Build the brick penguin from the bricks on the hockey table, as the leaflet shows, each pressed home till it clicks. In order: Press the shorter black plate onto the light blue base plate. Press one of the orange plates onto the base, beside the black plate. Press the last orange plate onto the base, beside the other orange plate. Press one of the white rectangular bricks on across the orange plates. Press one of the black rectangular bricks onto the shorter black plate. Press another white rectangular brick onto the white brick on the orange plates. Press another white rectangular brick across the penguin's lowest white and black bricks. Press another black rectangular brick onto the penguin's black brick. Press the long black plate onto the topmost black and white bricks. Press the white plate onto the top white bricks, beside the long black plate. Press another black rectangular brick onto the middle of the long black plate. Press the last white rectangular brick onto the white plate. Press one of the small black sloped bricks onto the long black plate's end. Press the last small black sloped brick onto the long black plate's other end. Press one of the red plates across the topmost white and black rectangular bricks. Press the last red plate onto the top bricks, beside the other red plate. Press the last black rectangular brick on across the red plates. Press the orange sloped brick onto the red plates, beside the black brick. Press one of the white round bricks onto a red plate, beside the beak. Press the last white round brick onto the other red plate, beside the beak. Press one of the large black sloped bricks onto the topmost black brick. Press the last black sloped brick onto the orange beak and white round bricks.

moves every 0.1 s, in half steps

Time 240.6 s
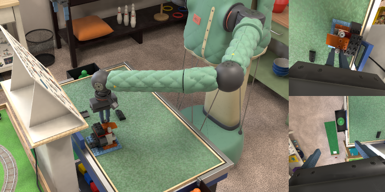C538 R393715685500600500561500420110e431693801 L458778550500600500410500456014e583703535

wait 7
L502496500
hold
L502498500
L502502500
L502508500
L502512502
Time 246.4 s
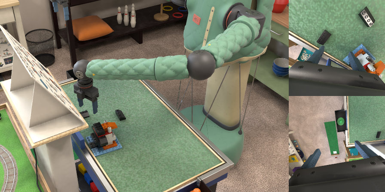C538 R393715684500600500561500420110e431693801 L436781575500600500584500446078e558699548

L487508517500462502500
L487508517500464500500
L489506516500464500500
L489506516500464502500
L489508516500462502500
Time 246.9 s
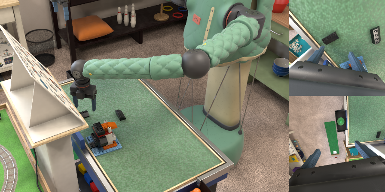C538 R393716685500600500561500420110e431693801 L431784579500600500598500478078e553699551

L489508516500462500500e469514522
L489508516500464500500e464510525
L487508517500464500500
L488512514500462500500
L490516512500462502500
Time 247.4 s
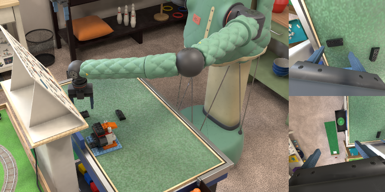C538 R393716685500600500561500420110e431693801 L428788584500600500599500515078e548700555

L492518512500464502500
L494520509500464500500
L496522509500462500500e471518522
L499522504500466500500
L500512502500480500500
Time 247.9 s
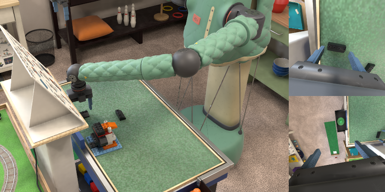C538 R393716685500600500561500420110e431693801 L426794586500600500589500546078e545702557

hold
hold
hold
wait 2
L502510498
L501522496
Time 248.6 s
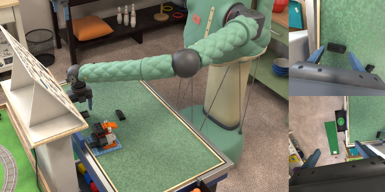C538 R393715685500600500561500420110e431693801 L425795586500600500589500546078e545703558

L502526498
L502520500
L502510500
L502500500
hold
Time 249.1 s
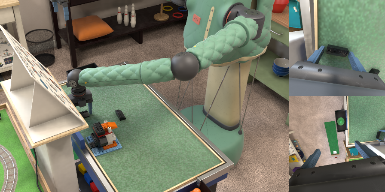C538 R393716685500600500561500420110e431693801 L425800585500600500589500546078e544707558

L502498502500500502460
L502498500500500502460
L504496499500500500460
L504496499500500500460
L502496500500500500490
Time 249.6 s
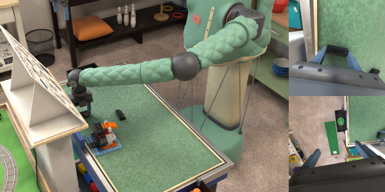C538 R393716685500600500561500420110e431693801 L425800585500600500589500546063e544707558

L502498500500500500490
L502496502500500500490
hold
hold
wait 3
L506488497500504500500
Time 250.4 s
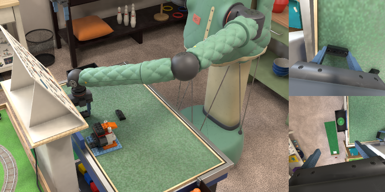C538 R393716685500600500561500420110e431693801 L425800585500600500589500546063e544707558

L507480493500510500500
L510468486500522502500
L515462481500532500500e500492500
L520458474500536500500
L520458468500536500500
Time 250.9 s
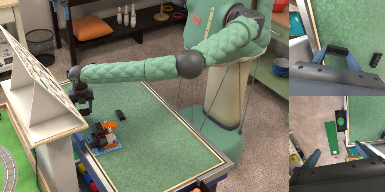C538 R393715685500600500561500420110e431693801 L428791580500600500597500522063e548702555

L525460461500536500500
L528458456500538500500
L530456454500538500500e520492486
L530456452500536500500
L528458454500536500500
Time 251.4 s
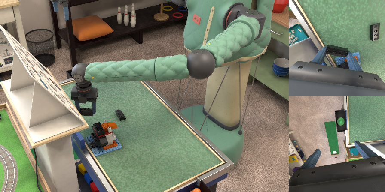C538 R393715685500600500561500420110e431693801 L435780568500600500599500487063e558698549

L532460451500538500500
L530458454500536500500
L530456452500536500500e519492490
L530456452500538500500
L532456451500538500500
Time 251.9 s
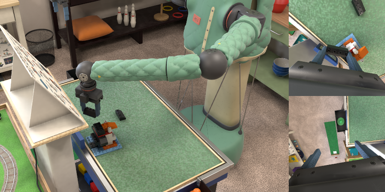C538 R393715685500600500561500420110e431693801 L443770555499600500588501453063e568694543

L532460453500536500500
L530462454498536500500
L526472456498536500500e509498496
L527484458500538498500
L522500467500536498500
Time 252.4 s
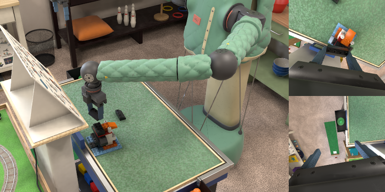C538 R393715685500600500561500420110e431693801 L450763543500600500566500425063e576692539

L519514470500536500500
L514524479500534500500
L511528484500532500500
L508530490500522500500e486526503
L506530497500510500500e485520505
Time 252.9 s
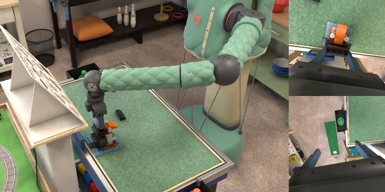C538 R393715684500600500561500420110e431693801 L453771539500600500544500410063e579697537

L504520499
L504510499
L502502500500500502500
hold
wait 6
L502496502
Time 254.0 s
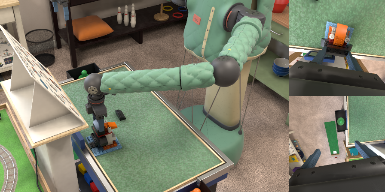C538 R393715685500600500561500420110e431693801 L453773539500600500544500410063e579698537

L502500502
L502504502
L502508500
L502514500
L502522500
